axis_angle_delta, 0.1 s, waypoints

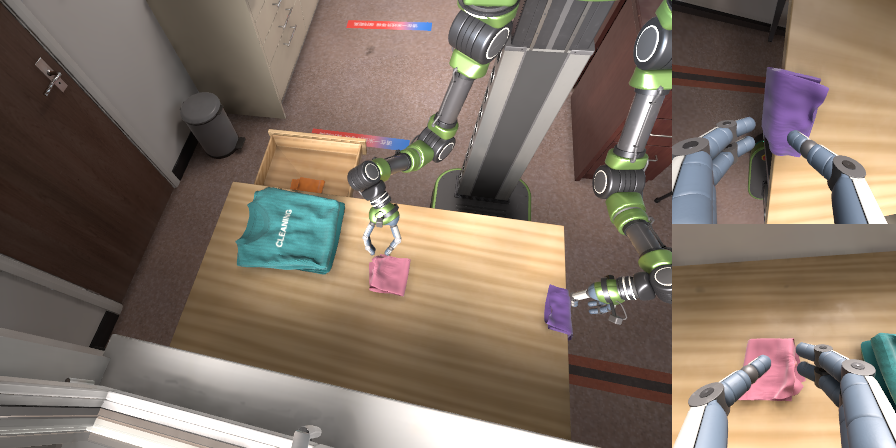R 570 -402 922, 70 1 -71, 3 -100 2, 27, tips 0 -23 146, 12 21 147, -12 21 147. L 608 187 851, 7 -21 -98, 3 -98 21, 34, tips 0 12 146, 12 -39 147, -12 -39 147. Base. Camera 1013 -311 2022, -41 -20 -89, -22 97 -11

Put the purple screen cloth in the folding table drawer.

right position: 0.0 0.0 0.0; rotation: -0.99 0.09 -0.10 0.3; gripper: 2.7; thumb: 0.0 0.0 0.0; index: 0.0 0.0 0.0; middle: 0.0 0.1 0.0
left position: 0.1 -0.5 -1.0; rotation: 0.99 0.13 -0.03 8.6; gripper: 3.5; thumb: 0.0 0.0 0.0; index: 0.0 0.0 0.0; middle: 0.0 0.0 0.0
base: 0.0 0.0 0.0
